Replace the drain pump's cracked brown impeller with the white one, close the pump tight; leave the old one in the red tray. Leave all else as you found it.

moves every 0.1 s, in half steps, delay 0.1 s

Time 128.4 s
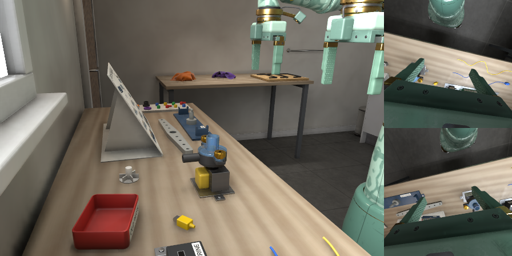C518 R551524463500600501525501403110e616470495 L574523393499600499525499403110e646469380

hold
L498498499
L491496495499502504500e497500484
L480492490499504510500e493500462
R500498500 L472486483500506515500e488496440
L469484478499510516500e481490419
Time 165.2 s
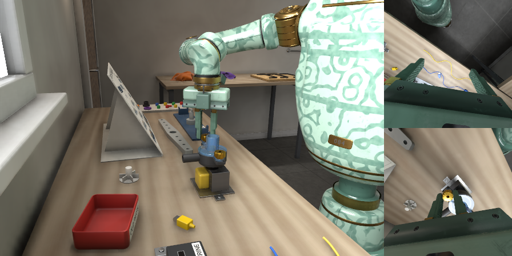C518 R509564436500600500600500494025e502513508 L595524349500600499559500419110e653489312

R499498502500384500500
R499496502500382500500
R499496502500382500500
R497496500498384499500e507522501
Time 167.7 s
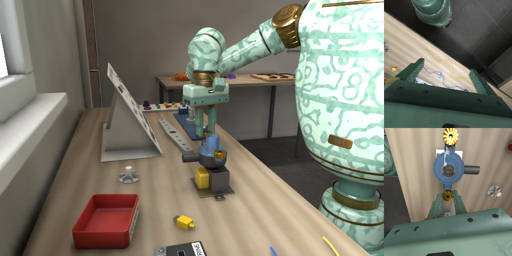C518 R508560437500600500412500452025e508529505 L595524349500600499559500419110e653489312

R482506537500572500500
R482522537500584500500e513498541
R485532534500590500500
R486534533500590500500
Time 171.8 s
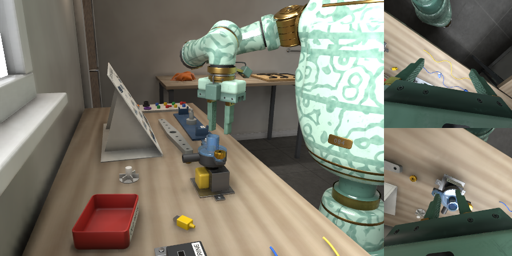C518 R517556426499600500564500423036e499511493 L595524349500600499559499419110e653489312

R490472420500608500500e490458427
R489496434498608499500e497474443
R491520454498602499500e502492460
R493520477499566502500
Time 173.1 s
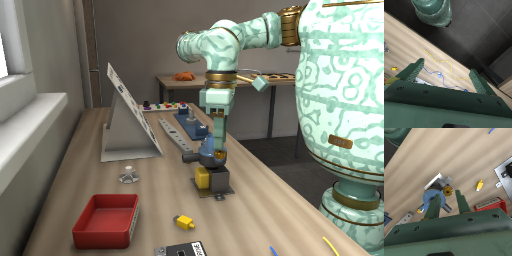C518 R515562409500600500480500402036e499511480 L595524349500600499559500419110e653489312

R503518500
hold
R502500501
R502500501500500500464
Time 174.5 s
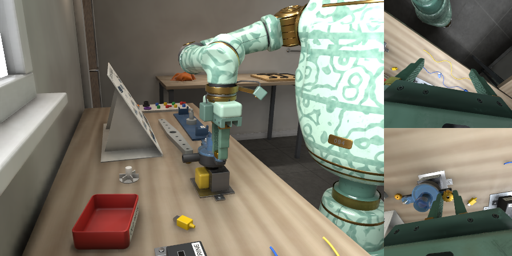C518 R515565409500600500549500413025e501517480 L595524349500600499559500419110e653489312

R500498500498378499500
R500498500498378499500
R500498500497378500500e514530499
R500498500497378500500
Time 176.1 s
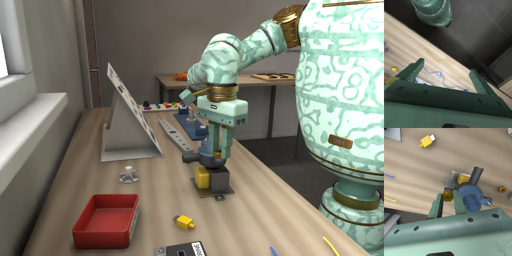C518 R516565409500600501419500558024e507530478 L595523349500600499559499419110e653489312

R498498499497378500500e502504501
R498498499497378500500e497498503
R498498499497394500510
R498498499498476499508
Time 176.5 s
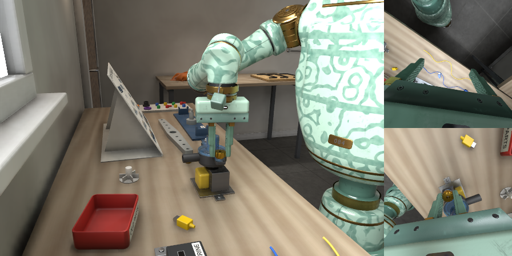C518 R515565409500600500403500475027e508531478 L595523349500600499559499419110e653489312

R503500500500566500500
R502500501500614500500
R502498501500622500500
R502498501500622500500
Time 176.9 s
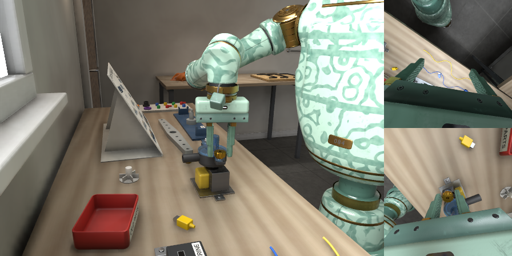C518 R515565409500600500402500520032e505525479 L595524349500600499559500419110e653489312

R502500501500622500500e489474504
R500500500501622498500
R500498500501622498500
R500498500500624500500e490476502
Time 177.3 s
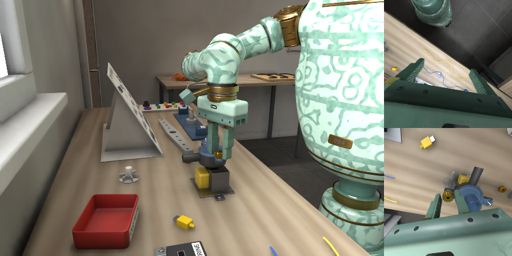C518 R515565409500600500453500589032e502519479 L595524349500600499559499419110e653489312

R502500501500622500500
R502500501500622500500
R500498500500622500500
R500498500500622500500
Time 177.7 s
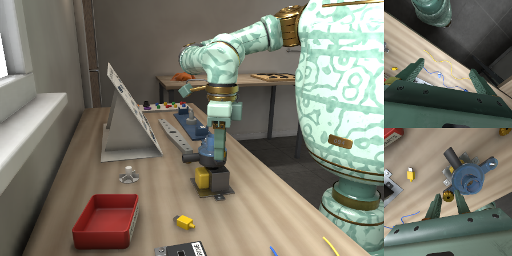C518 R515565409500600500540500592032e500514480 L595524349500600499559499419110e653489312

R502498501501622498500e494478501
R502498501501622498500
R500498500500622500500
R499500502500622500500
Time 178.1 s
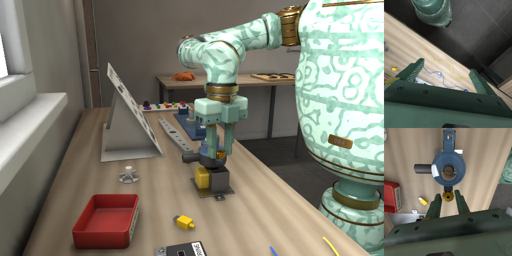C518 R515565409500600500596500526032e499509479 L595524349500600499559499419110e653489312

R500500503500622500500
R502498501500622500500
R500498500500622500500e497482497
R500498500501622498500
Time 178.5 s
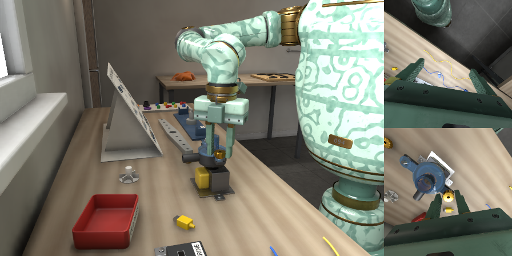C518 R515565409499600500581500441032e498503479 L595524349500600499559499419110e653489312

R502500501501624498500
R500498500500624500500
R502500501500614500500
R502498501500572500500
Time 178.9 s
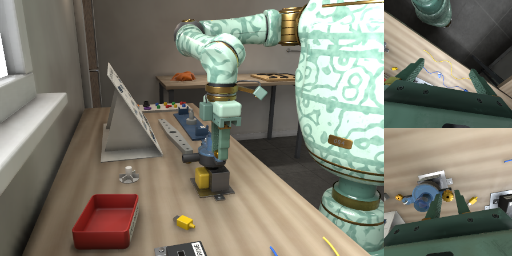C518 R515565409500600500505500400032e498498478 L595523349500600499559499419110e653489312

hold
R500500500500504500500
R500500500
R500498500500492500468
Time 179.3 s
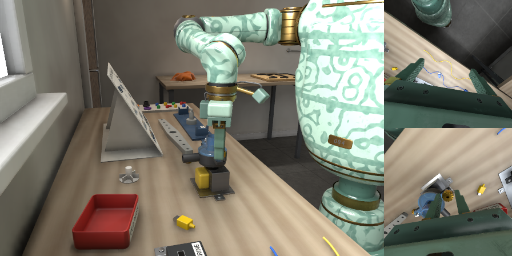C518 R515565409500600500483500401032e498497478 L595524349500600499559499419110e653489312

R502498501500450500500
R500500500497404500500
R501500498497382500500e502532507
R502500501500378500500
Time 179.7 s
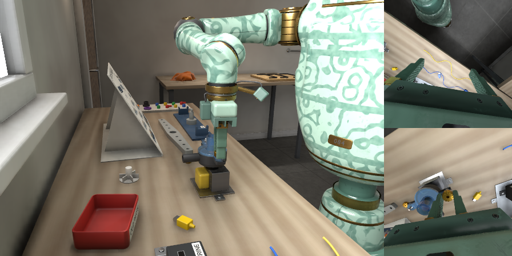C518 R515565409500600500529500404025e498501479 L595524349500600499559500419110e653489312

R502500501500378500500
R502500501500378500500
R502498501500378500500
R502498501500376500500
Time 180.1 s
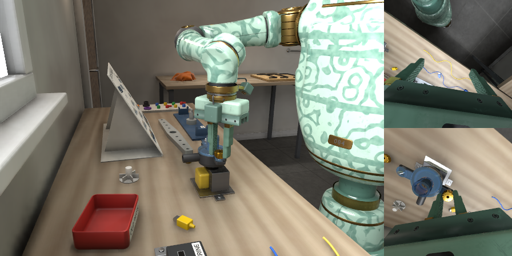C518 R515565409500600500593500462025e498506479 L595524349500600499559500419110e653489312

R499498502500376500500e506530502
R499498502500378500500
R499498502500378500500
R499498502498378499500
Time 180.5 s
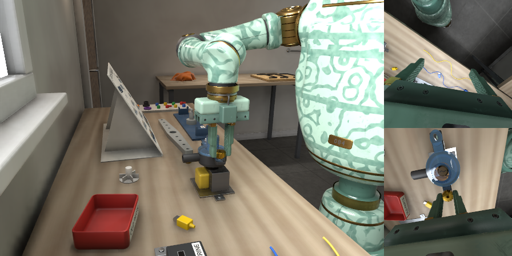C518 R516565409500600500587500549025e500511479 L595524349500600499559500419110e653489312

R499498502498378499500
R497498500499378502500
R497498500499378502500e508530499
R497498500499378502500
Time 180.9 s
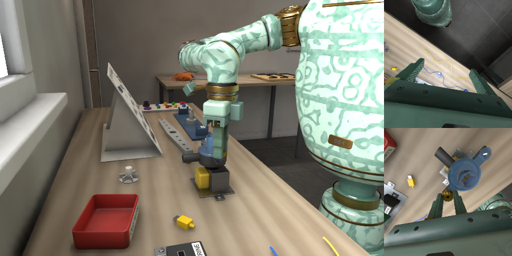C518 R516565409501600500517500599025e501517479 L595524349500600499559500419110e653489312

R497498500499378502500
R498498499497378500500
R498498499497378500500e513532500
R498498499497378500500
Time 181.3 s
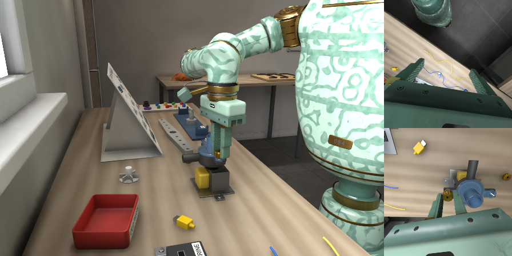C518 R516565409500600501434500575025e503522479 L595523349500600499559500419110e653489312

R498498499497376500500
R498498499497378500500
R500498497497378500500e519534495
R500498497498394499510
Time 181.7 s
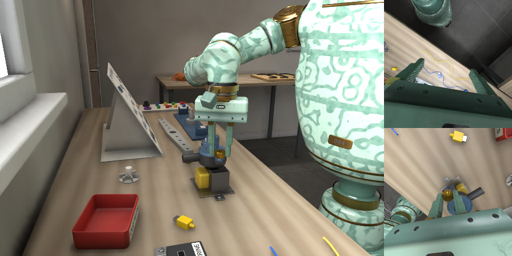C518 R515565410500600500400500496025e506528478 L595524349500600499559500419110e653489312

R500498497498476499508
R501500498498566499500
R500500500500614500500e485476506
R500498500500622500500
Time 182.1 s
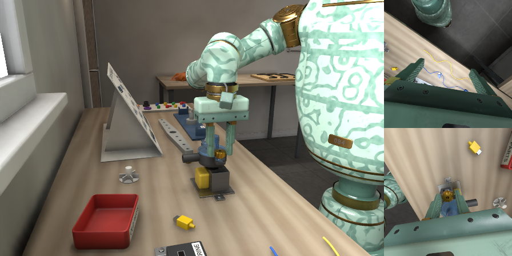C518 R515565409500600500400500497033e505527479 L595524349500600499559500419110e653489312

R502498501500622500500
R502498501500622500500e489472504
R502500501500622500500
R500500500500622500500
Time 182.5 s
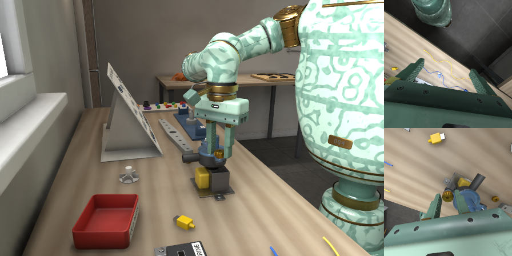C518 R515565409500600500435500576033e503521480 L595523349500600499559499419110e653489312

R500498500500622500500
R500498500501622498500e492476501
R502498501501622498500
R502500501501622498500
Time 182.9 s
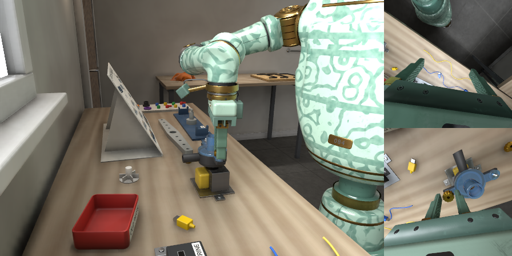C518 R515565409500600500519500598033e501515480 L595524349500600499559499419110e653489312

R500498500500622500500
R500498500500622500500
R502498501500622500500e496480499
R502500501500622500500
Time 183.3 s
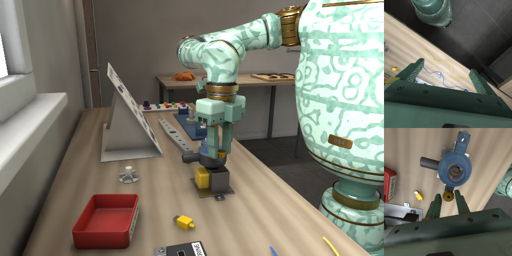C518 R515565409500600500588500547033e499510480 L595524349500600499559499419110e653489312

R500500500500624500500
R500500500501624498500
R502498501501622498500
R502498501500622500500
